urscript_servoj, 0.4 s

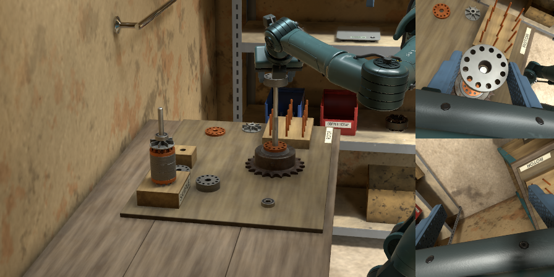R joints 147 54 -108 124 -47 97 -113, 290 -202 1194, 0 0 -100, 0 100 0, 110. L joints 62 85 -55 120 -62 58 -36, 416 251 1075, 32 -66 -68, -90 -44 1, 59. Torso joints 412. Base. Camera -180 1789 1579, 42 -82 -38, -89 -45 -2
servoj([2.5686, 0.9441, -1.8774, 2.1593, -0.8163, 1.7013, -1.9679]) # right
rq_move(0) # right
servoj([1.0777, 1.4913, -0.9525, 2.0892, -1.0836, 1.0050, -0.6354]) # left
rq_move(117) # left
set_torso([0.412])
set_base([0.000, 0.000, 0.0000])

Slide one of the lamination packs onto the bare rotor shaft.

servoj([0.9236, 1.4920, -1.0511, 2.0831, -1.1312, 0.8178, -0.7701]) # left
rq_move(140) # left
